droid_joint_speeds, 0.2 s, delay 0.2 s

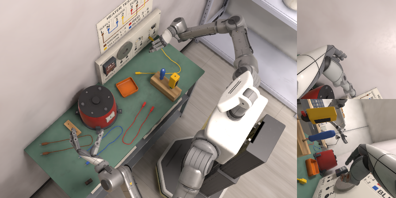R joints 46 68 -77 83 14 61 14, 630 -240 182, 48 73 -48, -37 66 65, 19, tips 15 26 134, 16 76 135, 7 46 80, -11 44 71. L joints -16 59 21 135 40 -18 125, 527 416 447, 57 -81 15, -82 -57 3, 104, tips 9 10 133, 25 -112 135, 7 -113 135, -11 -113 131. Torso joints 773. Base. Camera 135 641 1755, 19 -36 -92, -81 -58 6

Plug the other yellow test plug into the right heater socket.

[-0.01, -0.04, 0.01, 0.26, -0.35, -0.71, -0.34, 0.81, 0.000, 0.000, 0.000, 0.000, 0.000, 0.000, 0.000, 0.000, 0.000, 0.000, 0.000, 0.000, 0.01, 0.00, -0.01, 0.00, 0.00, 0.00, 0.00, 0.00, 0.000, 0.000, 0.000, 0.000, 0.000, 0.000, 0.000, 0.000, 0.000, 0.000, 0.000, 0.000, 0.000, 0.000, 0.000, 0.00]
